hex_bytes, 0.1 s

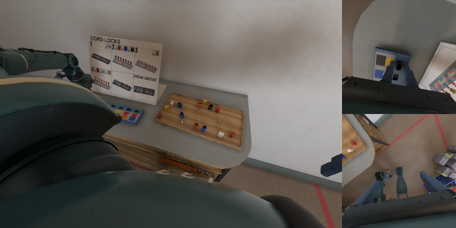R 336 250 51, 0 100 0, 77 0 -64, 110. L -430 476 536, 0 100 0, 27 0 96, 25. Base. Head 40 48. Camera 1282, 0 74 67, 100 0 0

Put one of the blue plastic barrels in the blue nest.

8008008008008008000007CD80A784800801810C4F800800800800800
